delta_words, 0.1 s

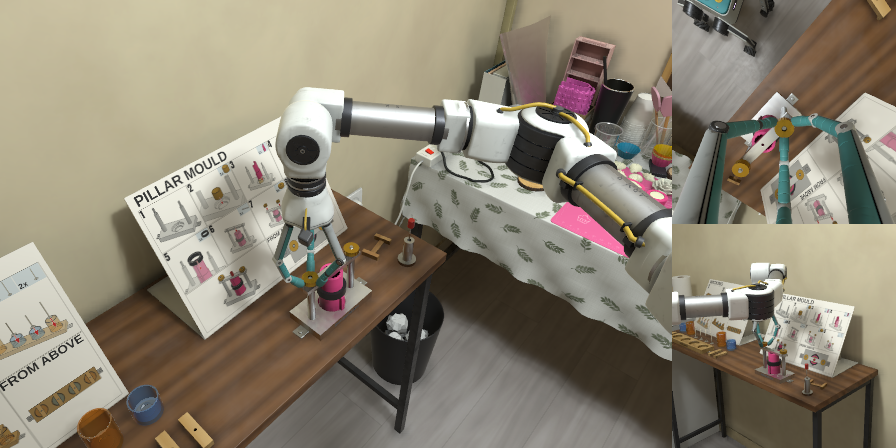R -44 669 629, 0 100 0, -87 0 49, 23, tips 0 -18 199, 16 9 199, -15 9 199. Base. Camera 798, 0 65 76, 100 0 0

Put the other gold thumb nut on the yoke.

R down 1 near 1 cw 25 close 15t500514496i481488493m519487492 B500500500
